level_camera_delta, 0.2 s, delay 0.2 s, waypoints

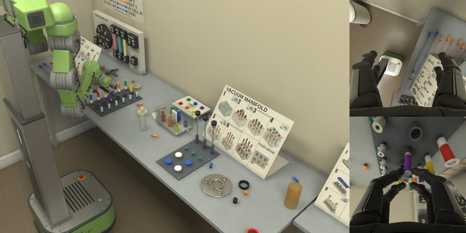R -378 1112 1859, 29 83 48, -86 0 51, 13, tips 18 -14 147, 18 15 147, -18 13 147, -18 -12 147. L -999 919 2190, 0 100 -1, 54 0 84, 126, tips 18 74 147, 18 -74 147, -18 -74 147, -18 74 147. Base. Camera 1204, 0 58 82, 100 0 0

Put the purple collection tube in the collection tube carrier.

R500498500500500500487t500508497i500491497m500495497r500505497 L500500501500500500500 B500500500
